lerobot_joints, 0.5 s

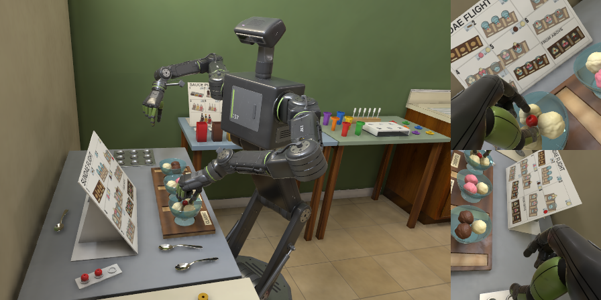R joints 75 127 -81 129 120 -52 -44, 239 -424 235, 0 0 -100, 81 58 0, 29, tips 15 16 125, 15 77 126, 6 43 74, -10 40 66, -22 39 59. L joints 82 44 -115 128 -163 46 -95, 386 39 104, 6 -21 -98, -81 56 -17, 13, tips 15 -27 124, 16 -65 125, 7 -44 71, -10 -41 64, -22 -40 57. Torso joints 465. Base. Camera 989 891 722, -62 -69 -38, -76 64 8
{"right_j1.pos": 75.1, "right_j2.pos": 127.1, "right_j3.pos": -81.5, "right_j4.pos": 128.5, "right_j5.pos": 119.8, "right_j6.pos": -52.2, "right_j7.pos": -44.2, "right_grip.pos": 30, "right_thumb_x.pos": 15.1, "right_thumb_y.pos": 16.4, "right_thumb_z.pos": 124.5, "right_index_x.pos": 15.2, "right_index_y.pos": 77.3, "right_index_z.pos": 125.8, "right_middle_x.pos": 5.8, "right_middle_y.pos": 43.4, "right_middle_z.pos": 74.3, "right_ring_x.pos": -9.7, "right_ring_y.pos": 40.1, "right_ring_z.pos": 66.1, "right_little_x.pos": -21.6, "right_little_y.pos": 39.1, "right_little_z.pos": 59.2, "left_j1.pos": 81.5, "left_j2.pos": 43.7, "left_j3.pos": -114.5, "left_j4.pos": 128.0, "left_j5.pos": -163.5, "left_j6.pos": 45.7, "left_j7.pos": -95.2, "left_grip.pos": 13, "left_thumb_x.pos": 15.2, "left_thumb_y.pos": -26.9, "left_thumb_z.pos": 124.5, "left_index_x.pos": 15.6, "left_index_y.pos": -65.4, "left_index_z.pos": 124.9, "left_middle_x.pos": 6.7, "left_middle_y.pos": -43.9, "left_middle_z.pos": 71.2, "left_ring_x.pos": -9.9, "left_ring_y.pos": -41.1, "left_ring_z.pos": 63.5, "left_little_x.pos": -21.6, "left_little_y.pos": -40.2, "left_little_z.pos": 57.4, "t1.pos": 464.9, "forward.pos": 0.0, "left.pos": 0.0, "turn_left.pos": 0.0}

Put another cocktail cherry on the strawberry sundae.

{"right_j1.pos": 75.0, "right_j2.pos": 127.1, "right_j3.pos": -81.4, "right_j4.pos": 128.6, "right_j5.pos": 119.8, "right_j6.pos": -52.2, "right_j7.pos": -44.1, "right_grip.pos": 30, "right_thumb_x.pos": 15.0, "right_thumb_y.pos": 16.6, "right_thumb_z.pos": 124.5, "right_index_x.pos": 15.2, "right_index_y.pos": 78.0, "right_index_z.pos": 125.7, "right_middle_x.pos": 5.7, "right_middle_y.pos": 43.6, "right_middle_z.pos": 73.7, "right_ring_x.pos": -9.7, "right_ring_y.pos": 40.1, "right_ring_z.pos": 66.3, "right_little_x.pos": -21.4, "right_little_y.pos": 39.1, "right_little_z.pos": 59.3, "left_j1.pos": 86.9, "left_j2.pos": 47.0, "left_j3.pos": -113.4, "left_j4.pos": 126.4, "left_j5.pos": -154.9, "left_j6.pos": 44.6, "left_j7.pos": -96.4, "left_grip.pos": 13, "left_thumb_x.pos": 15.3, "left_thumb_y.pos": -27.1, "left_thumb_z.pos": 124.5, "left_index_x.pos": 14.7, "left_index_y.pos": -66.5, "left_index_z.pos": 124.9, "left_middle_x.pos": 6.5, "left_middle_y.pos": -43.9, "left_middle_z.pos": 73.7, "left_ring_x.pos": -9.9, "left_ring_y.pos": -40.0, "left_ring_z.pos": 65.7, "left_little_x.pos": -21.7, "left_little_y.pos": -39.1, "left_little_z.pos": 59.4, "t1.pos": 464.9, "forward.pos": 0.0, "left.pos": 0.0, "turn_left.pos": 0.0}
